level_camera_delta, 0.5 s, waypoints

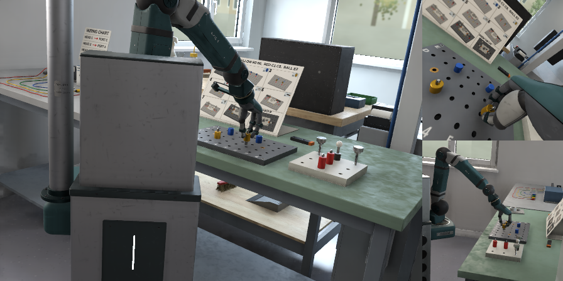R 152 357 1356, -4 100 4, 74 0 67, 14, tips 15 31 124, 22 59 126, 4 60 125. Base. Camera 1272, 2 28 96, 100 -9 0

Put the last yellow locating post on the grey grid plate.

R502508504500498498487t503516496i498488496m500496498 B501500499
